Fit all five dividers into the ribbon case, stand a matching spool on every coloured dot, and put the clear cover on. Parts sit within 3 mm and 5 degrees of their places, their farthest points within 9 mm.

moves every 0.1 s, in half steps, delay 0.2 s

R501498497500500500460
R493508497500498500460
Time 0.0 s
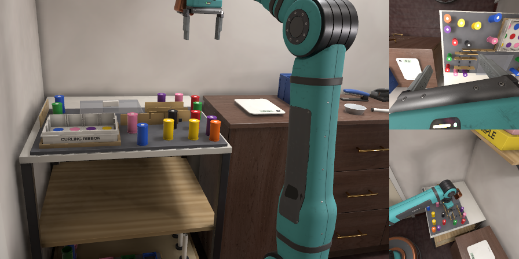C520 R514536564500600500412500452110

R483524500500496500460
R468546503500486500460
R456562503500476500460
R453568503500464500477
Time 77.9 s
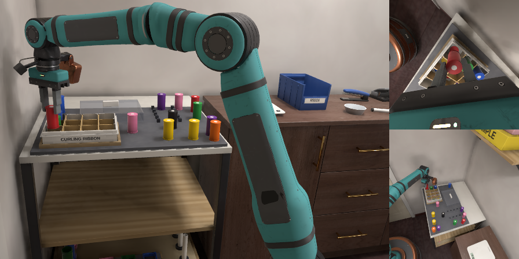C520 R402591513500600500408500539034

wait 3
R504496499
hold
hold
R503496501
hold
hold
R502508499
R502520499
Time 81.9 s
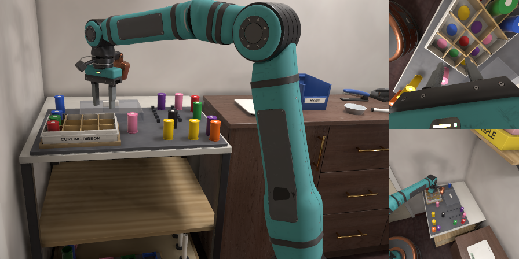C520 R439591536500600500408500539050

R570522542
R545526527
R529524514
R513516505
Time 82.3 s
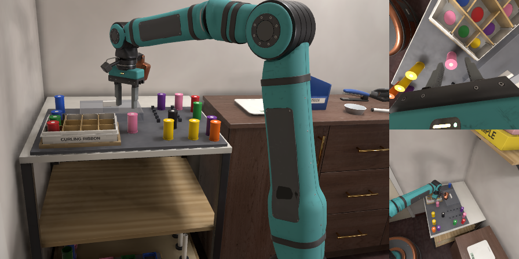C520 R454594545500600500408500539050

hold
hold
hold
hold
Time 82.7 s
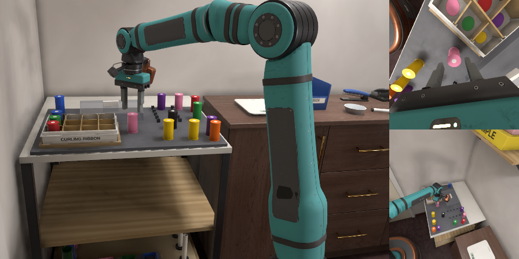C520 R458597547500600500408500539050

R502508499501502502500
R502518499
R502530499
R502532499
R502528499
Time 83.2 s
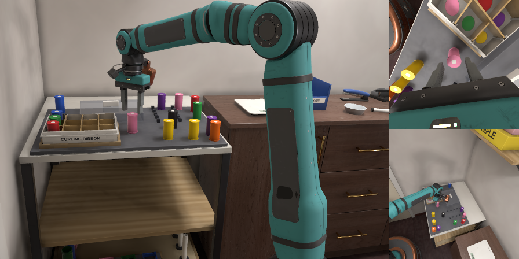C520 R458599547500600500408500540050

R503520498
R503510501
R503504501
hold
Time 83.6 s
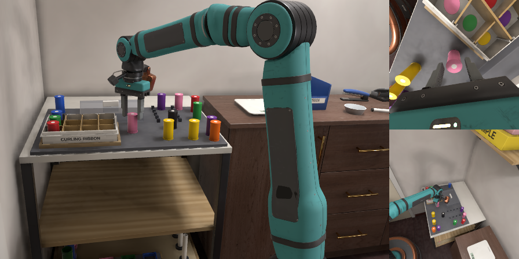C520 R458604547500600500408500540050

hold
hold
R502496499500500500478
hold
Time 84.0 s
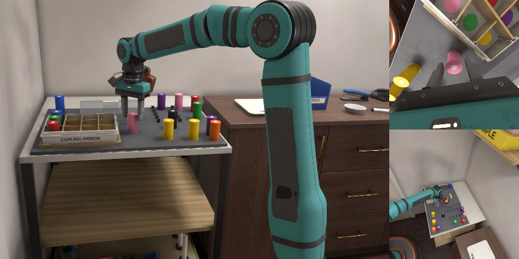C520 R458605547500600500408499540050

hold
hold
R502494499
R502478499
R499460498
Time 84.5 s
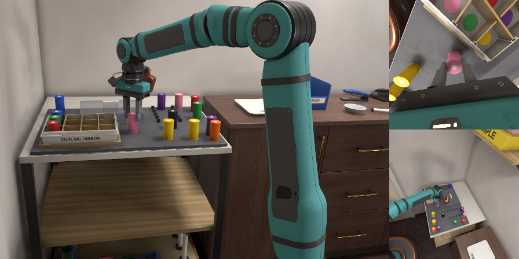C520 R458605547500600500408500540034

R486438497500502500500
R469424494
R439422493500506500500
R413430490500508500500
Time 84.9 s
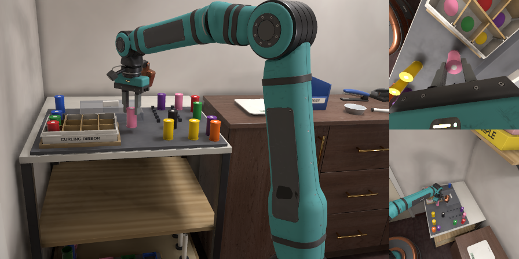C520 R457598547500600500409500541034

R390446488500510500500
R379464486500510500500
R373476485498510501500
R373486485498510501500
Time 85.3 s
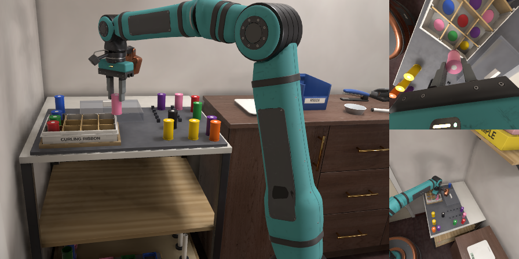C520 R445588546500600501410500544034

R379494486498510501500
R391504485500508500500
R410514489
R431522491
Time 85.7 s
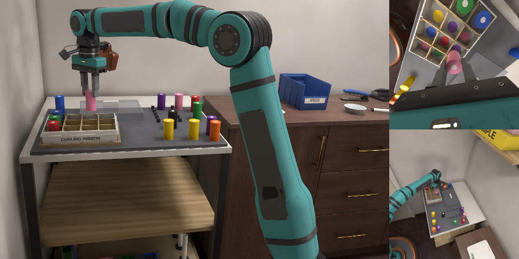C520 R421586544500600500413500550034

R458526495499502503500
R478524496
R493514497
R499506498
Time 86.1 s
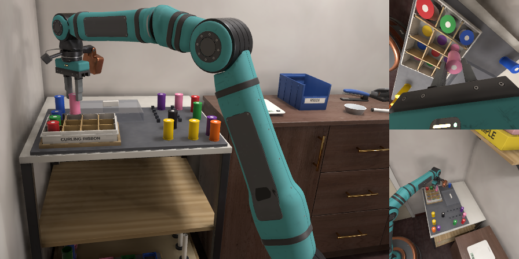C520 R409590543500600500414500551034

hold
hold
hold
R502508499
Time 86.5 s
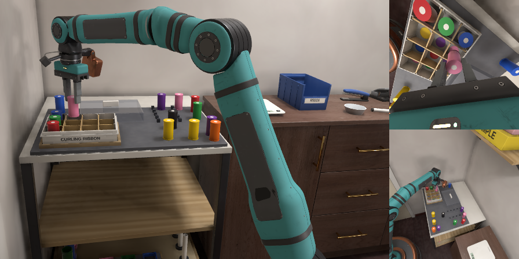C520 R409591543500600500414500552034

R502520499
R502534499
R503542501
R503546501
R503544501
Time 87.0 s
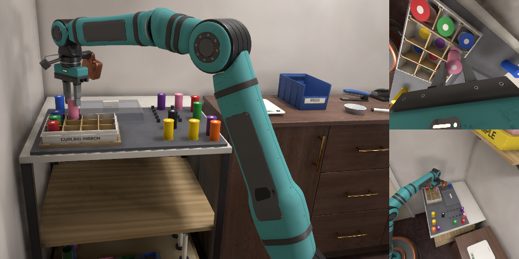C520 R408594543500600500414500551034

R502534499
R503524498
hold
hold
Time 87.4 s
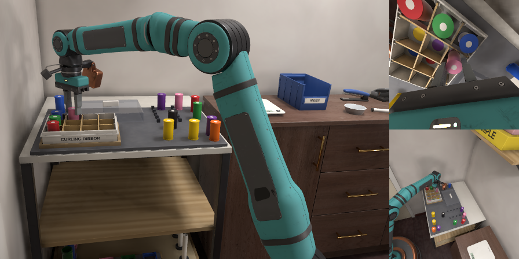C520 R408602543500600500414500551034

hold
R502498499
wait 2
R503498501500500500500
R503498501500500500516
hold
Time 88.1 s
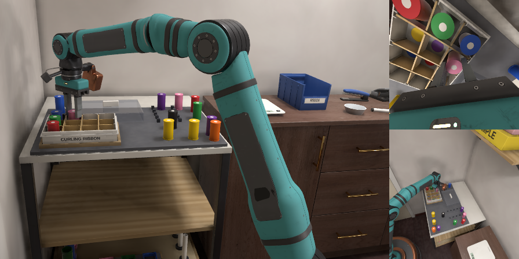C520 R409604543500600500414500551034

hold
hold
R502494499
R502478499
R504458502
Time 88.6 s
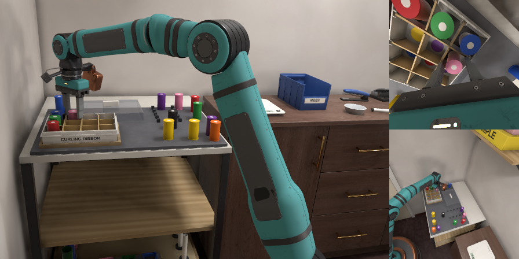C520 R409604543500600500414500551050

R516440513
R531432532
R554448558
R574466580
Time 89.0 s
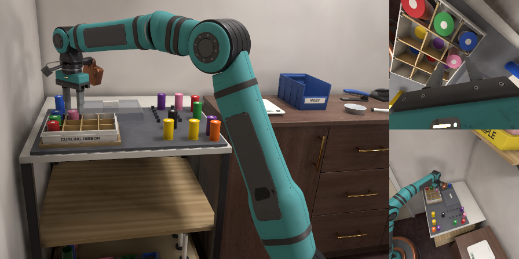C520 R410598544500600500414500551050

R587484595
R593492601
R593494601
R595496602
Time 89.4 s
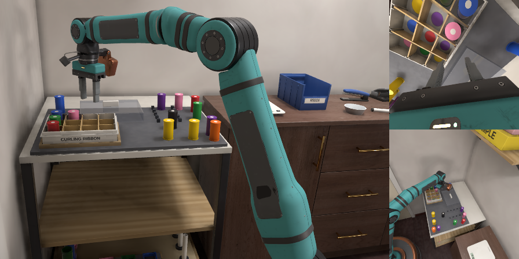C520 R419593555500600500414500551050

R595496602
R595496602
R595496602
R595496602
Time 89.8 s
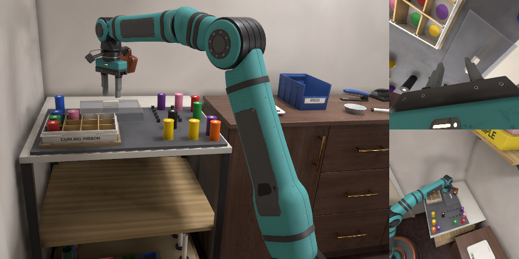C520 R437592574500600500414500551050

R595496602
R595496602
R593498601
R593498601
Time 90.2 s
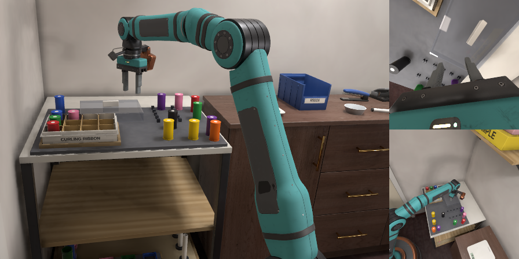C520 R452592590500600500414500551050

R588500597
R581500590
R568510575
R554518558
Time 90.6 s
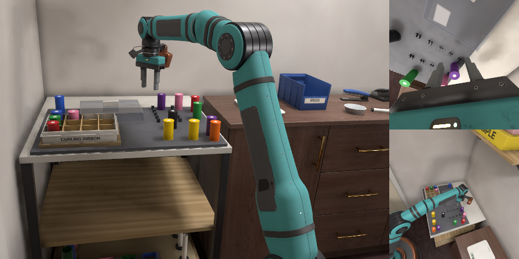C520 R468592607500600500414500551050

R537524536
R522526521
hold
R504508502
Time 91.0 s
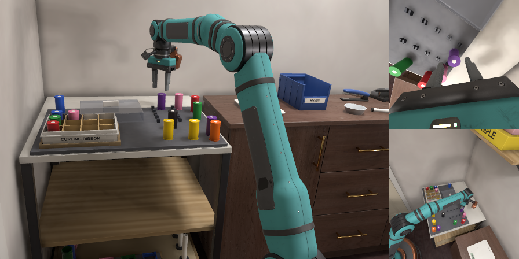C520 R476595616500600500414500551050

hold
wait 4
R499498498
R498498497
hold
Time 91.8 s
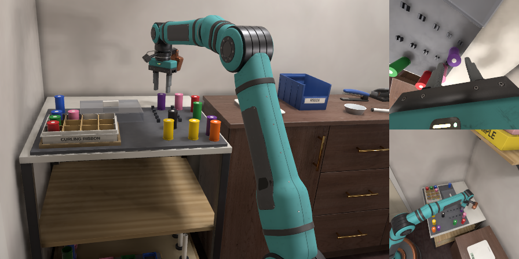C520 R477597617500600500414500551050

hold
hold
R502508499
R502518499
R502528499
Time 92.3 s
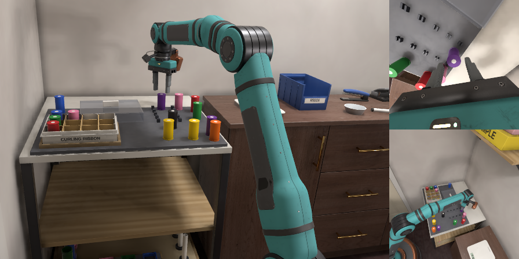C520 R477597617500600500414500551050

R501532497
R501528497
R501520497
R502510499
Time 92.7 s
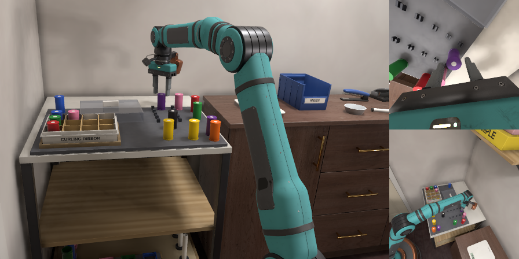C520 R477602617500600500414500551050

hold
hold
hold
R501498497500500500478
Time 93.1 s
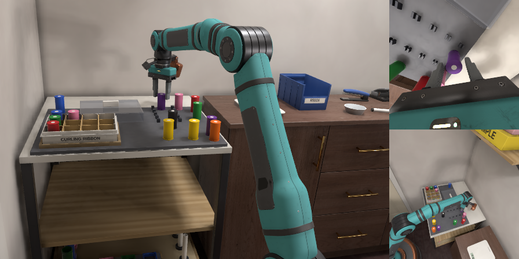C520 R477605617500600500414500551050

hold
hold
hold
R501494497
R501476497
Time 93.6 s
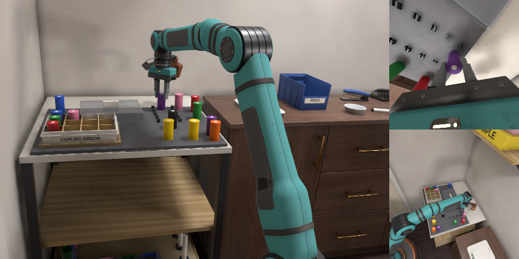C520 R477605617500600500414500551034

R495452493
R485428479
R471416457
R451420429
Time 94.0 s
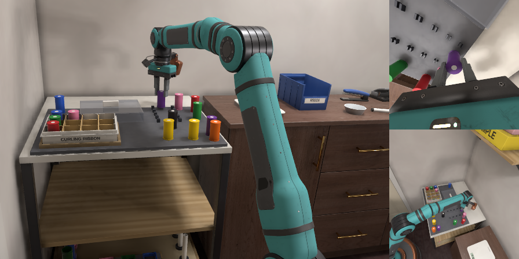C520 R476601616500600500414500552034

R437430408
R425448391
R420464383
R416478381
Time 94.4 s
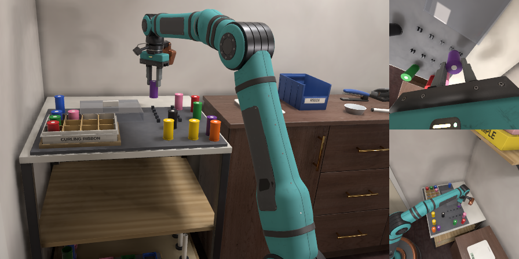C520 R468588605500600500414500551034

R415486379
R415492379
R416494378
R416496378
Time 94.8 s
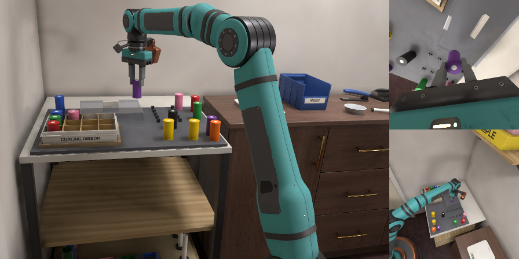C520 R453585586500600500414500552034

R416494378
R416494378
R417496380
R417496380
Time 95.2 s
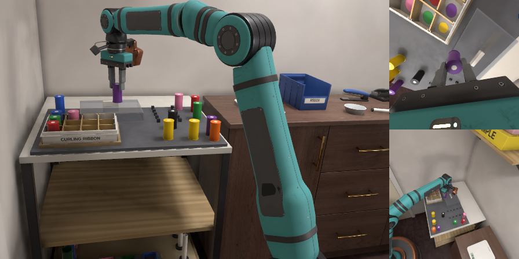C520 R439585566500600500414500552034

R419496378
R420498383
R425502391
R437514408
